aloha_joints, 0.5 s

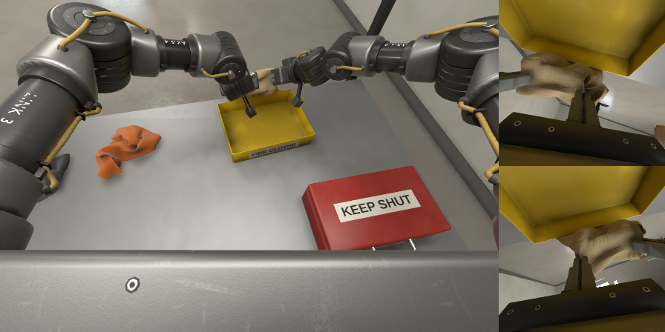R joints 86 20 -115 72 -19 -10 -61, 748 -86 146, 60 42 -68, -43 88 17, 3. L joints 87 2 -113 72 -49 -40 -13, 715 30 147, 73 -1 -68, -13 98 -15, 3. Torso joints 798. Base. Head 0 61. Camera 116 0 676, 48 0 -87, 0 -100 0
[1.520, 0.031, -1.972, 1.261, -0.861, -0.696, -0.223, 0.03, 1.498, 0.343, -2.009, 1.250, -0.324, -0.183, -1.060, 0.02, 0.798, 0.000, 0.000, 0.000, 0.001, 1.065]

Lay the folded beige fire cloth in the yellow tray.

[1.482, 0.029, -1.916, 1.373, -0.991, -0.730, -0.095, 0.00, 1.501, 0.420, -2.012, 1.434, -0.389, -0.260, -1.013, 0.00, 0.798, 0.000, 0.000, 0.000, 0.001, 1.065]
